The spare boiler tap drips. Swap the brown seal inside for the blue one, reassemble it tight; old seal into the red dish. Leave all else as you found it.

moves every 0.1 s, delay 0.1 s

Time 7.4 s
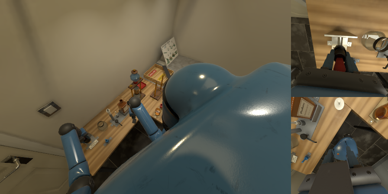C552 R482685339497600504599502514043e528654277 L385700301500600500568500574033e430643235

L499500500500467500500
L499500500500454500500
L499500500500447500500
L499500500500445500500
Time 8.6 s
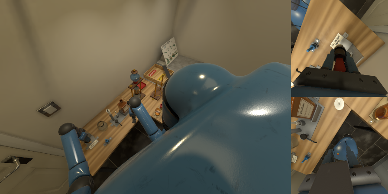C552 R482685339497600504599502514043e528654277 L385700301500600500400500499033e430643235

L500500499500445500500
L500500499500445500500
L500499499500445500500
L500499499500446500500
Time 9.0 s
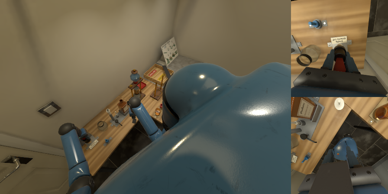C552 R482685339497600504599502514043e528654277 L385700301500600500426500433033e430643235

L500499499500445500500
L500499499500445500500
L500499499500445500500
L500499500500445500500
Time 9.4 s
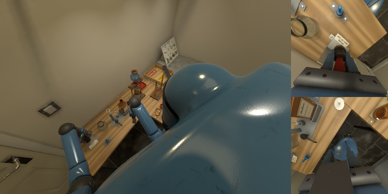C552 R482685339497600504599502514043e528654277 L385700301500600500500500400033e430643235

L500499500500445500500
L500499500500446500500
L500499500500446500500
L500499500500445500500
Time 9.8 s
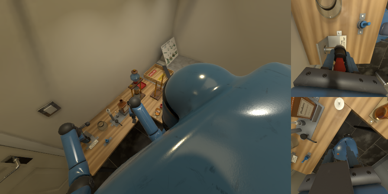C552 R482685339497600504599502514043e528654277 L385700301500600500574500432033e430643236

L500499500501445500500
L500499500501445500500
L500499500500451500500
L500499500500462500500
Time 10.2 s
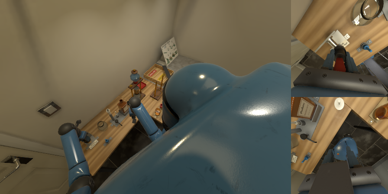C552 R482685339497600504599502514043e528654277 L385700301500600500599500516033e430643235

L500499500500475500500
L500499500500489500500
hold
hold
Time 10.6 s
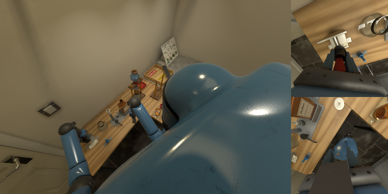C552 R482685339497600504599502514043e528654277 L385700301500600500593500538033e430643235

L500499500500500500513
hold
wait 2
L500500500500503500500
L500500500500519500500
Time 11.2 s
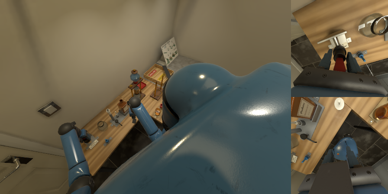C552 R482685339497600504599502514043e528654277 L385699301500600500593500537046e430643236

L500500500500536500500
L500500500500547500500
L500500500500553500500
L500500500500555500500
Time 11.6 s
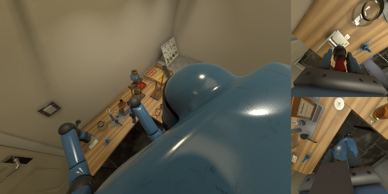C552 R482685339497600504599502514043e528654277 L385700301500600500598500481046e430643236

L500500499500555500500
L500500499500555500500
L500500500500554500500
L501500500500554500500
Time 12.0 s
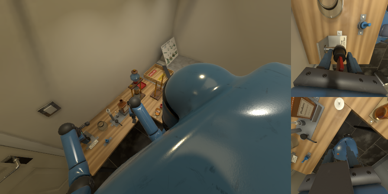C552 R482685339497600504599502514043e528654277 L384700301500600500560500420046e430643235

L501499500500555500500
L500499500500555500500
L500500500500555500500
L500500500500555500500
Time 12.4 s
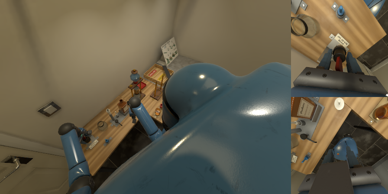C552 R482685339497600504599502514043e528654277 L385699301500600500482500402046e430643235

L500500499500555500500
L500500499500554500500
L500500500500554500500
L500500500500555500500
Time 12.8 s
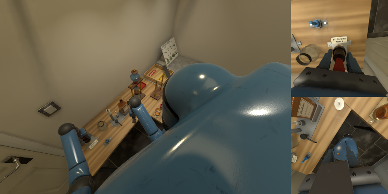C552 R482685339497600504599502514043e528654277 L385700301500600500410500456046e430643235

L500499500500555500500
L500499500500555501500
L500500500500554501500
L501500500500550500500
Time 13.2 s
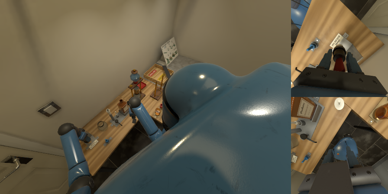C552 R482685339497600504599502514043e528654277 L384700301500600500407500537046e430643235

L501500500500543500500
L500499500500526500500
L500500500500509500500
hold
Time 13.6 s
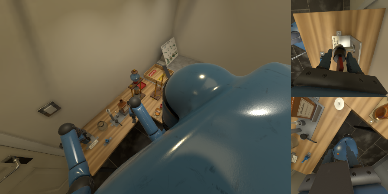C552 R482685339497600504599502514043e528654277 L385699301500600500438500578046e430643235

hold
L500499500500500500474
hold
hold
hold
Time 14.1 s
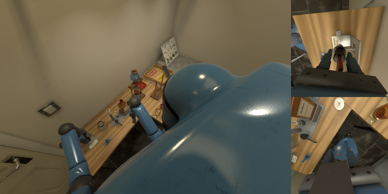C552 R482685339497600504599502514043e528654277 L385700301500600500438500578036e430643235

hold
hold
L500500500500497500500
L500500500500481500500
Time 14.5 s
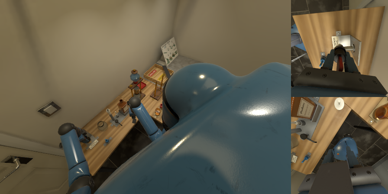C552 R482685339497600504599502514043e528654277 L385700301500600500437500578033e430643235

L500500499500464500500
L500500499500453500500
L500500500500447500500
L500500500500445500500
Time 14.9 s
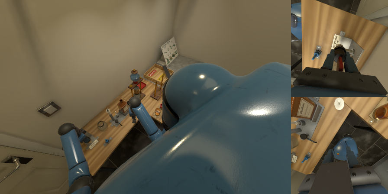C552 R482685339497600504599502514043e528654277 L385699301500600500405500532033e430643235

L500500500500445500500
L500500500500445500500
L500500500500445500500
L500500500500445500500
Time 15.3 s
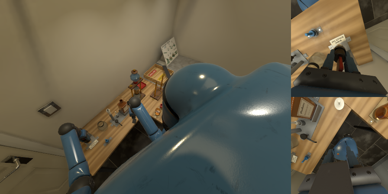C552 R482685339497600504599502514043e528654277 L385699301500600500413500451033e430643235

L500500500500445500500
L500500500500446500500
L500500499500446500500
L500499499500445500500
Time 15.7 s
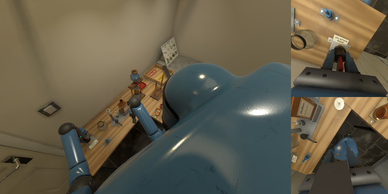C552 R482685339497600504599502514043e528654277 L385699301500600500477500403033e430643236

L500499500500445500500
L500499500500445500500
L500499500501445500500
L500499500501445500500
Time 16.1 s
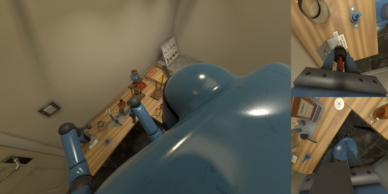C552 R482685339497600504599502514043e528654277 L385699301500600500548500412033e430643235

L500499500500445500500
L500499499500445500500
L500499499501446500500
L500499499500450500500
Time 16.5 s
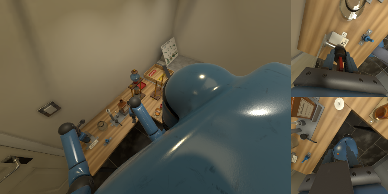C552 R482685339497600504599502514043e528654277 L385699301500600500599500487033e430643235

L500499500500456500500
L500499500500473500500
hold
hold
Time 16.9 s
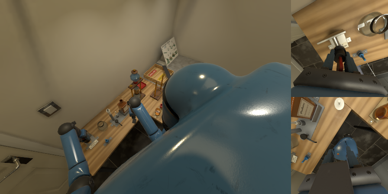C552 R482685339497600504599502514043e528654277 L385699301500600500592500538033e430643236

hold
hold
L500500499500500500513
hold
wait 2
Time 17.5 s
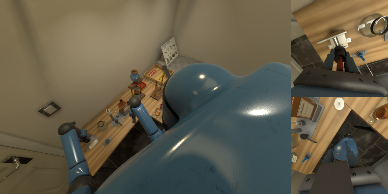C552 R482685339497600504599502514043e528654277 L385699301500600500592500538033e430643236

hold
hold
L500499500500503500500
L500499500500519500500
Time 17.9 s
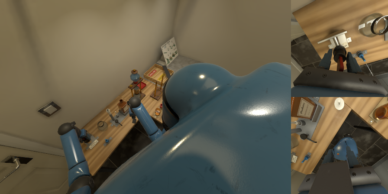C552 R482685339497600504599502514043e528654277 L385699301500600500593500536046e430643236

L500500500500536500500
L500500500500547500500
L500500500501553500500
L500499500501555500500
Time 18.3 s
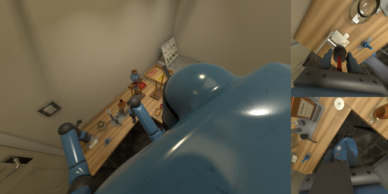C552 R482685339497600504599502514043e528654277 L385699301500600500596500471046e430643235

L501500500500555500500
L501500500500554500500
L500500500500554500500
L500500500500555500500
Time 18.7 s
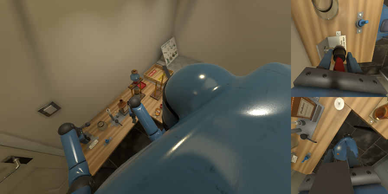C552 R482685339497600504599502514043e528654277 L385699301500600500543500410046e430643235

L500499500500555500500
L500499500500555500500
L500500500500555500500
L500500500500555500500
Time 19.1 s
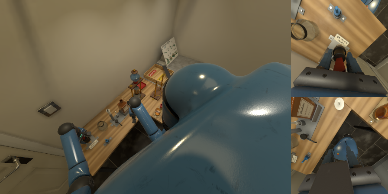C552 R482685339497600504599502514043e528654277 L385699301500600500462500408046e430643236

L500499500500555500500
L500499500500555500500
L500500500500554500500
L500500499500554500500
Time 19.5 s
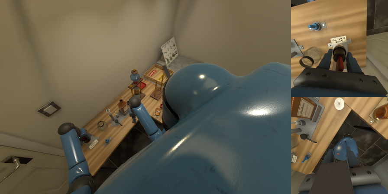C552 R482685339497600504599502514043e528654277 L385699301500600500406500466046e430643236

L500500499500555500500
L500500500500555500500
L500500500500554500500
L500499500501550500500
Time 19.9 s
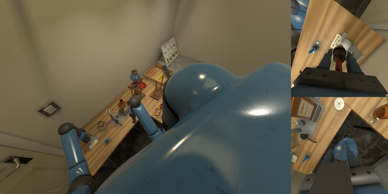C552 R482685339497600504599502514043e528654277 L385699301500600500411500546046e430643236

L500499500501543500500
L500500500500526501500
L501500500500509501500
hold
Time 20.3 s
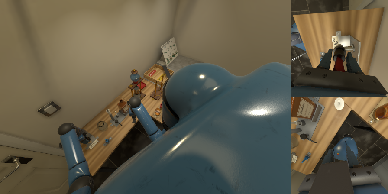C552 R482685339497600504599502514043e528654277 L385699301500600500438499578046e430643235

hold
L500500499500500500474
hold
L500500500
hold
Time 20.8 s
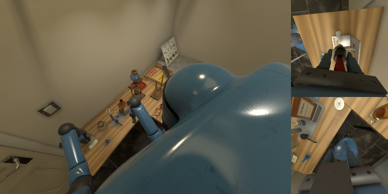C552 R482685339497600504599502514043e528654277 L385699301500600500438499578046e430643235

hold
hold
L500500500500497500500
L500500500499481499500
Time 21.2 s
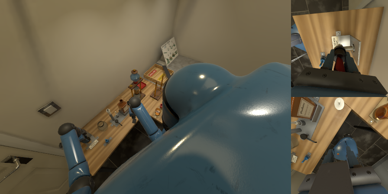C552 R482685339497600504599502514043e528654277 L385699301500600500437499577033e430643235

L500500499499464499500
L500499499500453499500
L500499500500447499500
L500499500500445499500
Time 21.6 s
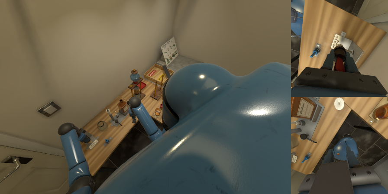C552 R482685339497600504599502514043e528654277 L385699301500600500402500522033e430643235

L500499500500445499500
L500499500500445499500
L500499500500445499500
L500499500500445499500
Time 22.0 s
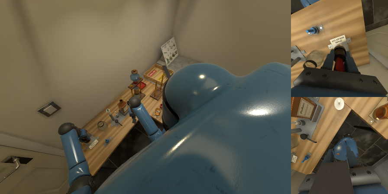C552 R482685339497600504599502514043e528654277 L385699301500600500418500442033e430643235

L500499500500445500500
L500499500500445500500
L500499500500445500500
L500499499500445500500
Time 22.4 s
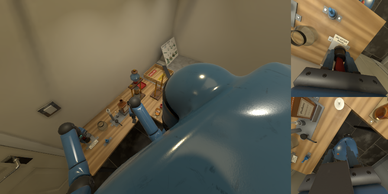C552 R482685339497600504599502514043e528654277 L385699301500600499478499402033e430643236

L500499499500446500500
L500499499500446500500
L500499499500445500500
L500499499500445500500
